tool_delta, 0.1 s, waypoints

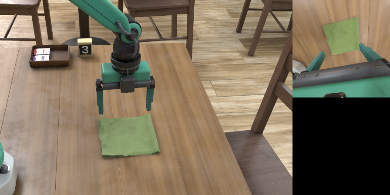R -24 613 762, 0 100 0, 99 0 17, 110. Camera 721, 3 61 79, 100 -5 0

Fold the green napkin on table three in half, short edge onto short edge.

done
